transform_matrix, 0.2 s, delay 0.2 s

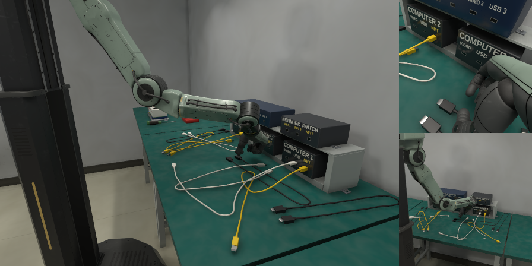R 644 40 835, -25 32 -91, 84 54 -3, 15, tips 22 33 129, 23 80 130, 8 53 89, -13 49 79. Base. Camera 392 -838 1211, 6 95 -30, 100 -7 -2
matrix: -0.486 0.839 -0.245 0.644 0.775 0.544 0.323 0.040 0.404 -0.033 -0.914 0.835; gripper: 0.015; thumb: 0.022 0.033 0.129; index: 0.023 0.080 0.130; middle: 0.008 0.053 0.089; ring: -0.013 0.049 0.079
base: 0.000 0.000 0.000

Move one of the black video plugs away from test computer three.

matrix: -0.502 0.827 -0.252 0.639 0.764 0.561 0.318 0.045 0.405 -0.033 -0.914 0.831; thumb: 0.022 0.032 0.129; index: 0.023 0.081 0.130
